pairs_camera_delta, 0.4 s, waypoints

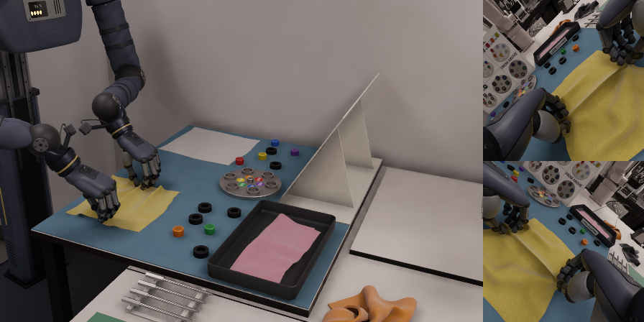R -328 120 1290, -1 86 51, 100 5 -7, 0, tips 15 41 122, 21 54 124, 4 56 124, -13 52 121, -27 54 109. L -269 60 1446, 0 91 41, -87 -20 44, 9, tips 16 -38 122, 21 -61 124, 4 -63 124, -13 -60 122, -28 -62 110. Base. Camera 670, 2 -91 -41

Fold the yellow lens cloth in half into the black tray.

R: position x=+0 y=+0 z=+0 thumb thumb_x=+0 thumb_y=+5 thumb_z=-2 index index_x=+0 index_y=-5 index_z=-2 middle middle_x=+0 middle_y=-1 middle_z=-1 ring ring_x=+0 ring_y=+0 ring_z=+0 little little_x=+0 little_y=+0 little_z=+0 | L: position x=-1 y=+2 z=+2 rotation rx=-0.9 ry=+0.8 rz=-1.6 grip=+6 thumb thumb_x=+0 thumb_y=+6 thumb_z=+2 index index_x=+0 index_y=-1 index_z=+1 middle middle_x=+0 middle_y=+0 middle_z=+0 ring ring_x=+0 ring_y=+1 ring_z=+0 little little_x=+1 little_y=+1 little_z=+0
